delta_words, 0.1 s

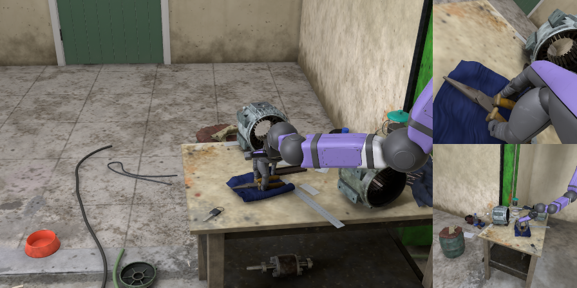R 132 808 1266, 0 100 0, -21 0 98, 37, tips 16 20 122, 22 68 124, 5 76 122, -12 78 119, -28 68 107. Base. Camera 1395, 0 48 88, 100 0 0

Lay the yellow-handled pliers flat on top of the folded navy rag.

R near 1 tipaway 0 close 14t502531489i498481495m499495499r499498500l500502500 B500500500
